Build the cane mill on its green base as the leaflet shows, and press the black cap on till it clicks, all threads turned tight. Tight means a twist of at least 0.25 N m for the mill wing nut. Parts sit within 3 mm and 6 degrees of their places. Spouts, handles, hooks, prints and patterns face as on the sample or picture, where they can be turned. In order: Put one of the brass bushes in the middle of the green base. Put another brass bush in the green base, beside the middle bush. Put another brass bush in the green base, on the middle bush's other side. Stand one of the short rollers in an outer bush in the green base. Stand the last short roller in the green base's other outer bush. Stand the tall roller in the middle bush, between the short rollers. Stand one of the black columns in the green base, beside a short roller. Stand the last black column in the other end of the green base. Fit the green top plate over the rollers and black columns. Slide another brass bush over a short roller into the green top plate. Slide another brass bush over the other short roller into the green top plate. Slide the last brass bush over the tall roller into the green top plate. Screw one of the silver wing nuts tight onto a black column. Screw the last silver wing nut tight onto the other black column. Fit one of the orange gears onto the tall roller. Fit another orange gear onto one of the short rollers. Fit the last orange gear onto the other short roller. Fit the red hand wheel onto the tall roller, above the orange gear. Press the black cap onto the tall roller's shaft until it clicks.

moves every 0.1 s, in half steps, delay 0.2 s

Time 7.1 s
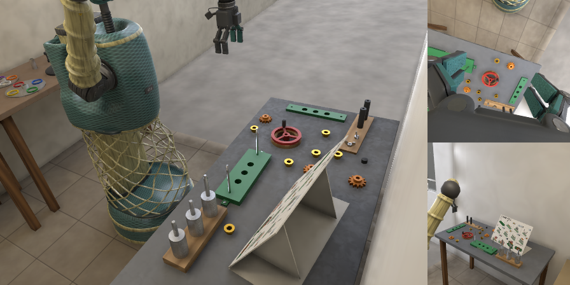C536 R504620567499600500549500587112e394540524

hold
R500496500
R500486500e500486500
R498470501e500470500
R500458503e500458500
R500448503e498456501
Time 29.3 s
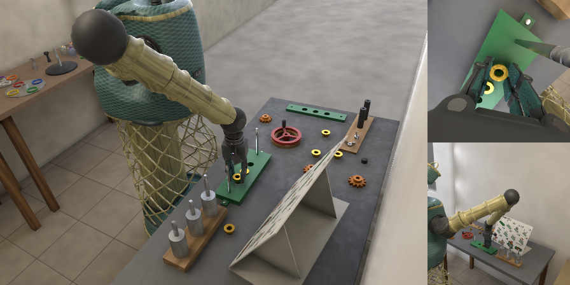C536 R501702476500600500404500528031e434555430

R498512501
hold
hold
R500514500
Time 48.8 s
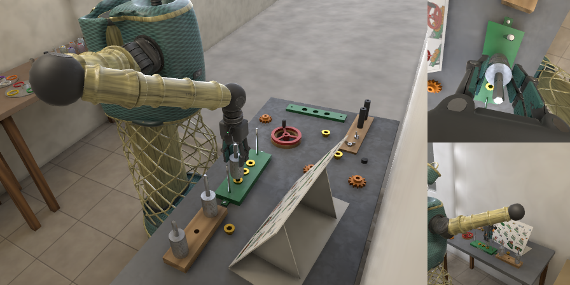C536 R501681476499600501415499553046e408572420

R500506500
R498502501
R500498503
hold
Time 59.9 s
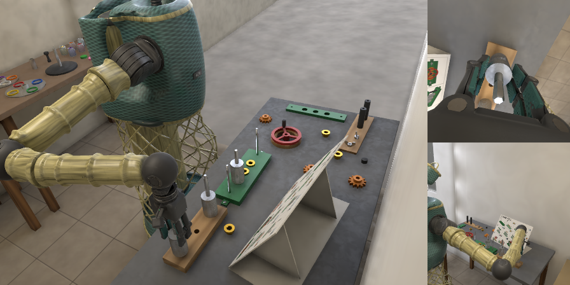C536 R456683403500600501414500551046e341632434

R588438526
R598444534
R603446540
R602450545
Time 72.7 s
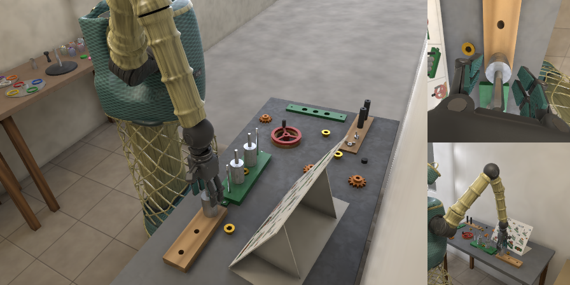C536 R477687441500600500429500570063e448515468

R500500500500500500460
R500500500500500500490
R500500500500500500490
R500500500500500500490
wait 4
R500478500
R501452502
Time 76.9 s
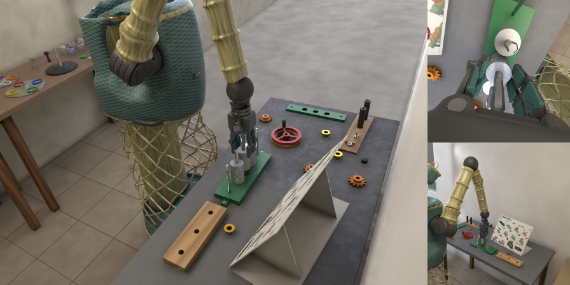C536 R508681487500600501414499551045e480509512

hold
hold
hold
hold
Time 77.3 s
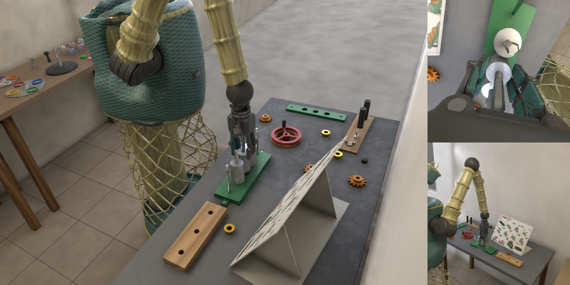C536 R508683487500600501414499551045e480510511

R501504502
R500514500
R500514500
R500510500
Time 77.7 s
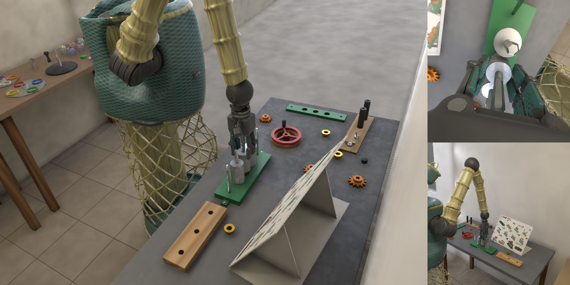C536 R508684487500600501414499551045e482511510

hold
hold
hold
hold
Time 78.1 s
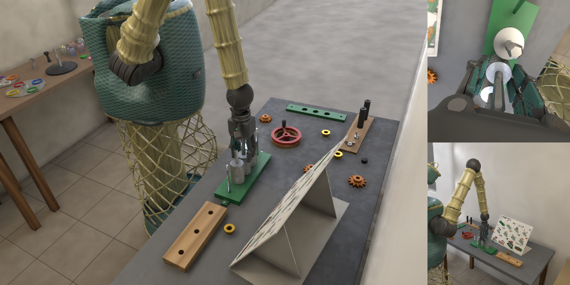C536 R508686487500600501414500551045e483512509

R498498501
R498500501500500500511
hold
hold
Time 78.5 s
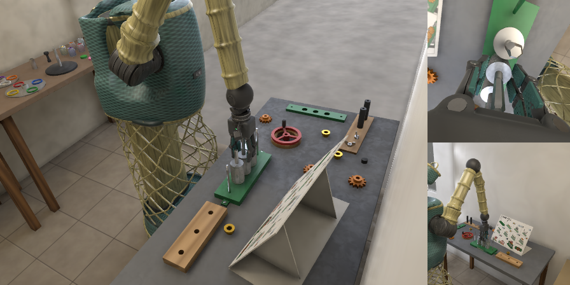C536 R508686487500600501414500551045e482512508

hold
hold
hold
R501478502
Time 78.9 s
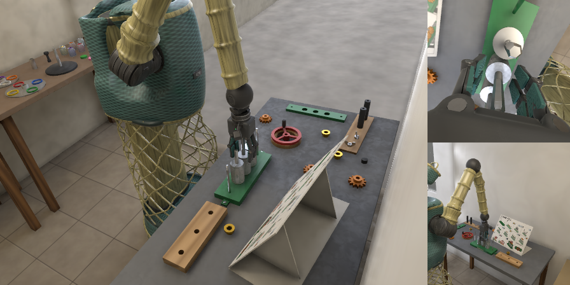C536 R507686487500600501414499551056e483512508

R501452502500500500489
R498424501e449454558
R498406501e435448572
R500400500e426448574
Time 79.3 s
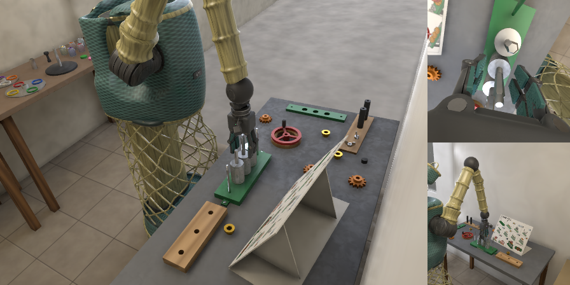C536 R507677487500600501414499551045e476506515

R500404500e429456568
R500424500e445468553
R501448502e464480535
R501476502e483492517
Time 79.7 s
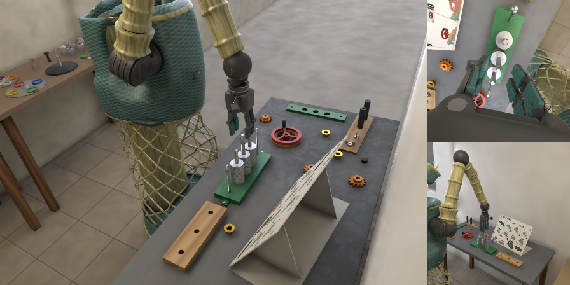C536 R507657487500600501414500551045e461496530

R500492500
hold
hold
hold
R503500500
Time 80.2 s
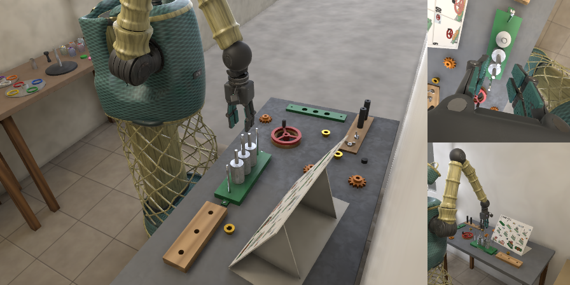C536 R507654487500600501414499551045e459495532

R511502501501498502500
R523504502500498503500
R534506503500498503500e521510493
R545506507500496503500e524512485
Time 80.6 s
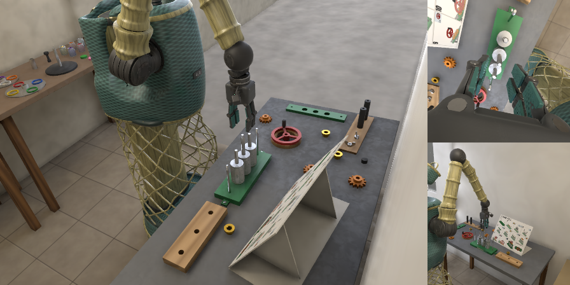C536 R510654487499600501414498550045e461496532

R554510510501496504500e533516483
R564512512501496504500e541520484
R576514517499496506500e544524482
R585516521499494506500e549528481
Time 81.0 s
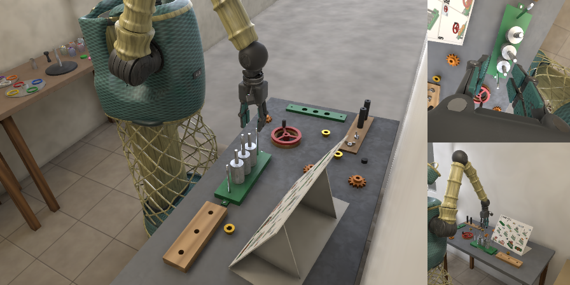C536 R521656489495600501412495548045e468500529

R590520527499494506500e553532480
R598522534499496506500e556536477
R605522540500496503500e559540477
R609524548500496503500e562544478
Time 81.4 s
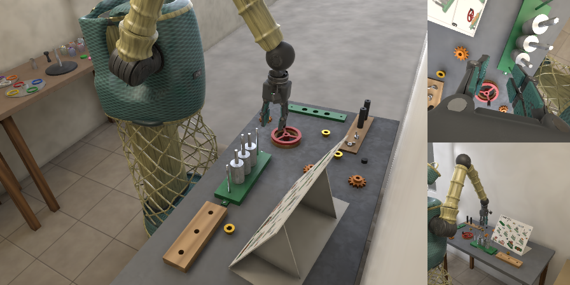C536 R541660495490600500411491544045e480507525

R610526555500496503500e563548476
R614526559498498501500e563554476
R616526565497500500500e562558478
R614524569e560560479
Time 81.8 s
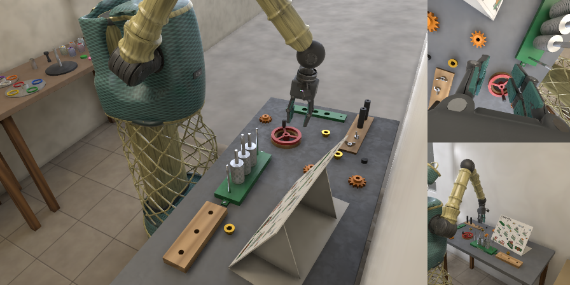C536 R565666506487599499410489542045e494517521

R611520572497502497500e559562480
R608518574499506496500e556562480
R604516573499508493500e553564482
R598512569499508493500e550564485
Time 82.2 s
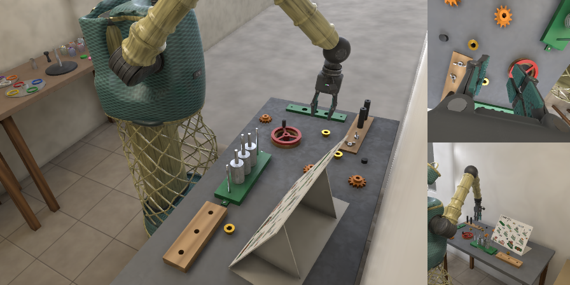C536 R592671523488599498411490545045e507531517

R591508567499510493500e547564488
R588506563501514492500e542564488
R580504556501514492500e538562489
R573502548501514492500e534558490
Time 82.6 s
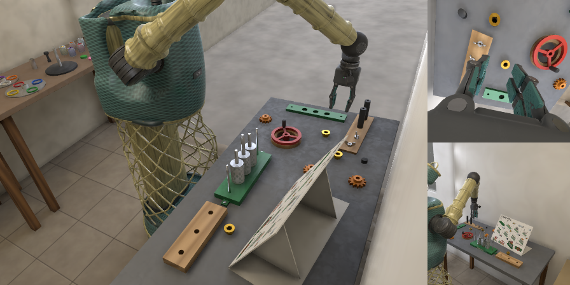C536 R609672535492600498414494552045e518545515

R566500542501516492500e531554493
R558500535502516493500e526550494
R550498529502514493500e523546494
R545498523501514494500e517540496
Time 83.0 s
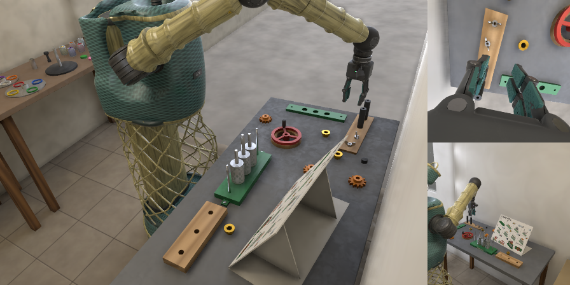C536 R624673545496600499421498561045e525558513

R537498516501512494500e516534497
R529500513502510496500e512528498
R520498509502508496500e509520498
R514500507500506497500e506514498
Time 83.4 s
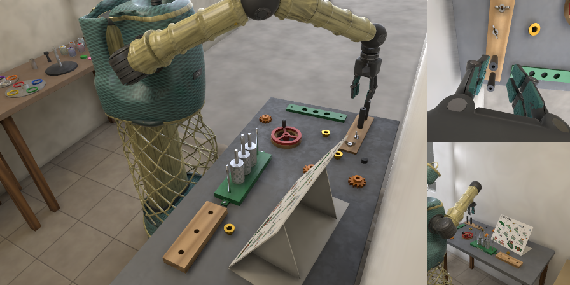C536 R632672549499600500427500568045e529566513

R508498504
R503498500500502500500
R500500500
hold
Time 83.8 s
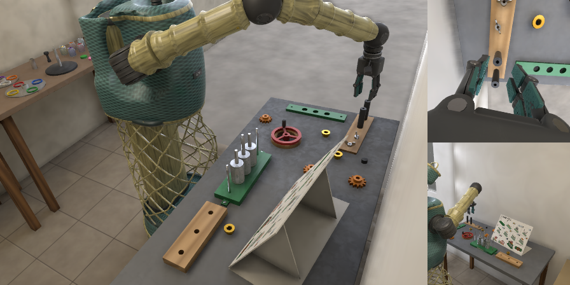C536 R634672549500600500429500570045e530568513

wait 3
R499500498
hold
R499498498
hold
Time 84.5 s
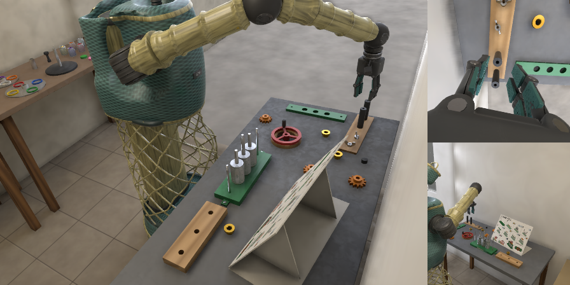C536 R634672549500600500429500570046e530568513

hold
R500504500
R500526500
R502550499
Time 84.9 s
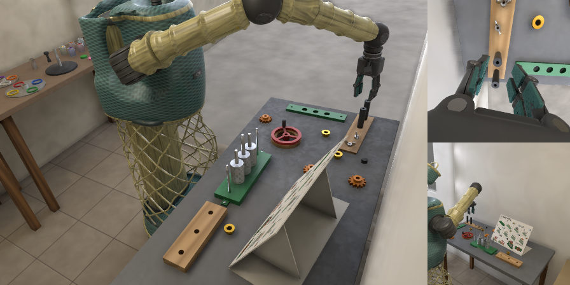C536 R634672549500600500429500570045e529568513

R503564497
R503564497
R500554500
R498540501
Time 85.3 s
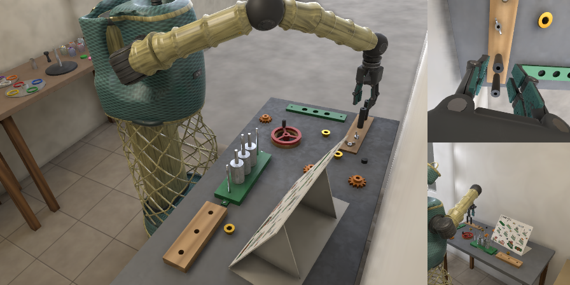C536 R634685549499600500429500570045e532574513

R500522500
hold
hold
R500498500500500500460
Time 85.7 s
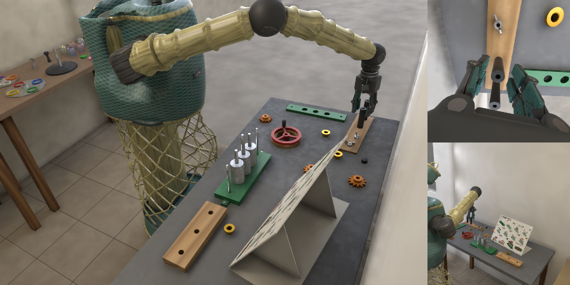C536 R634691549500600500429500570046e533578514

R500498500500500500460
R500500500500500500460
R500500500500500500466
hold
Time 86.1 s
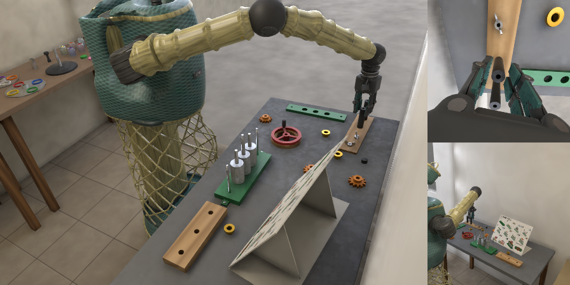C536 R635690549500600500429500570020e533578514

hold
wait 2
R498476501
R496454498e487472490
R481440490e478456477
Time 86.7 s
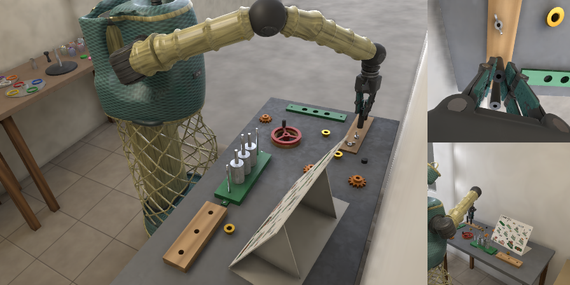C536 R634689549500600500429500570019e533577514

R461444478
R443444462
R425446453
R417450449
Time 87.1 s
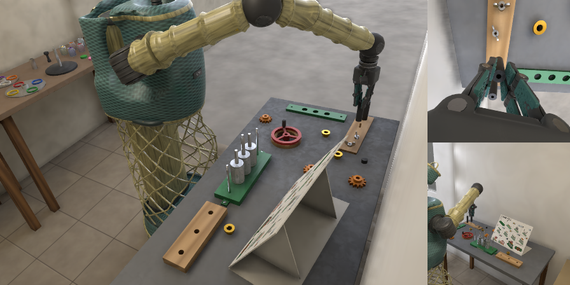C536 R627677544500600500429500570019e526564507

R413454447501500502500e435430440
R413458447e432436439
R411460446e430440443
R412462446e428442448
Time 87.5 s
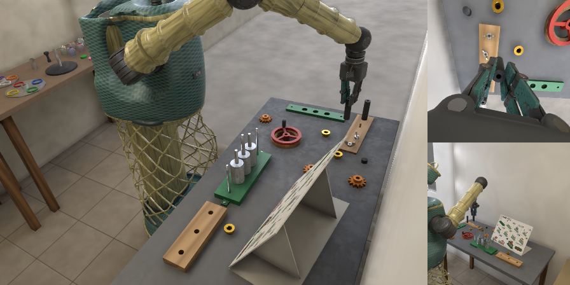C536 R609667533501600500429500570019e512548495

R412464446e426448447
R410466444
R410468444
R409468443500502503500
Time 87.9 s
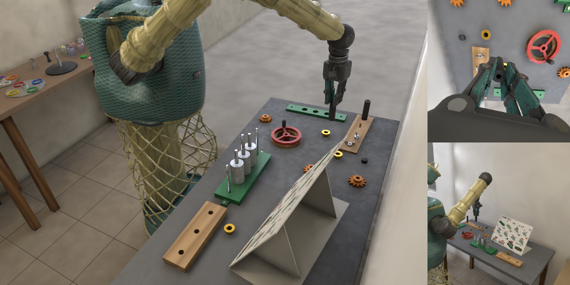C536 R590659522501600500429500570019e496536484

R410470444e415464451
R410472444
R409474443
R407474444
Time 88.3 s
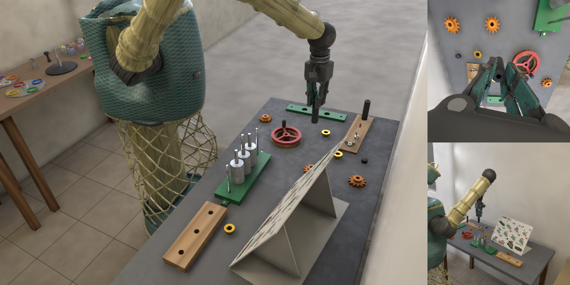C536 R568652508500600500429500571019e478527474

R407474444
R409476443e402484454
R409480443
R406482443
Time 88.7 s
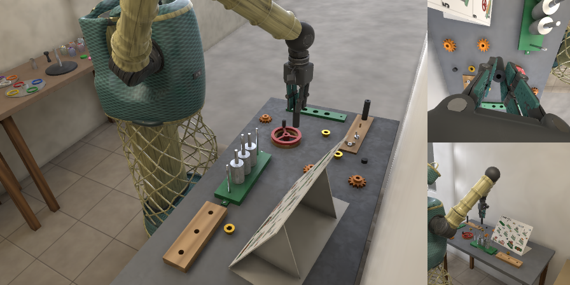C536 R551648498500600500429500571019e457522465

R406482443501502502500
R406484443e391504462
R406488443e390510464
R405492441e389512469
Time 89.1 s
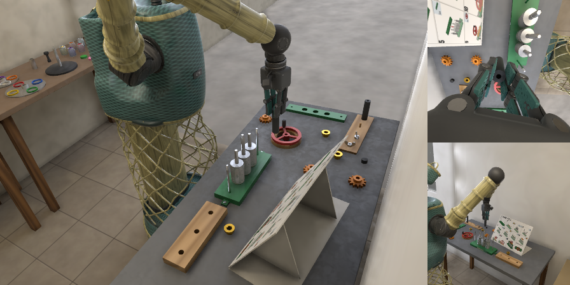C536 R531644486501600501430500571019e434521457

R406496443e389516472
R406502443e393522474
R406510443e396530477
R410526444e403534476
